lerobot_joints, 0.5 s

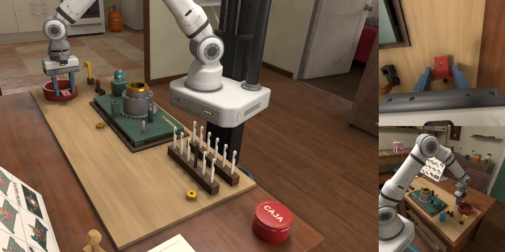R joints 30 33 101 0 46 -105, 527 -272 57, 0 0 -100, 97 -26 0, 44. Torso joints 384. Camera 1035 734 527, -67 -55 -49, -65 75 5
{"j1.pos": 30.3, "j2.pos": 32.8, "j3.pos": 101.3, "j4.pos": 0.1, "j5.pos": 46.0, "j6.pos": -105.4, "grip.pos": 40, "t1.pos": 384.0}

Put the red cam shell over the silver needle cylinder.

{"j1.pos": 30.3, "j2.pos": 34.7, "j3.pos": 101.8, "j4.pos": 0.1, "j5.pos": 43.6, "j6.pos": -105.4, "grip.pos": 6, "t1.pos": 384.0}
